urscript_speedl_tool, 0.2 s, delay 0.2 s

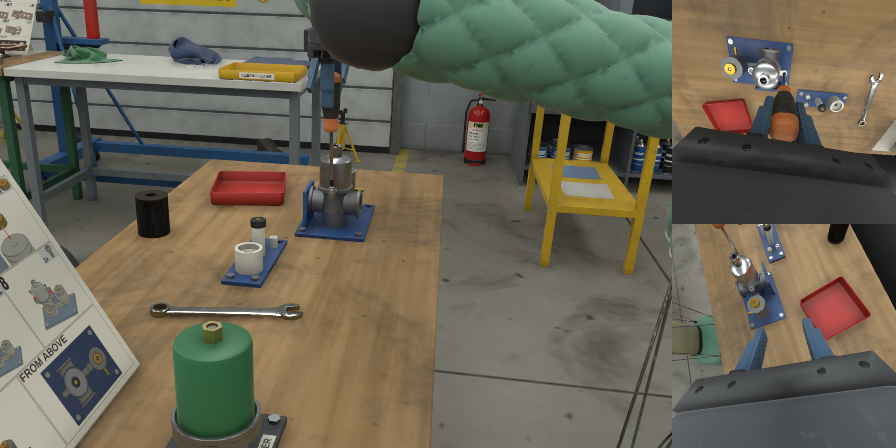R -18 242 1414, -19 75 -63, -96 0 29, 50. L -4 216 1148, 0 100 0, -29 0 -96, 29. Camera 467, 1 36 93, 100 -2 0

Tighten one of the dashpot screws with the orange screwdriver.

speedl(in_tool([0.000, 0.000, 0.000, 0.00, 0.00, 0.00]), a=5) # right
rq_move(139) # right
speedl(in_tool([0.003, -0.007, 0.000, 0.00, -0.02, 1.64]), a=5) # left
rq_move(255) # left
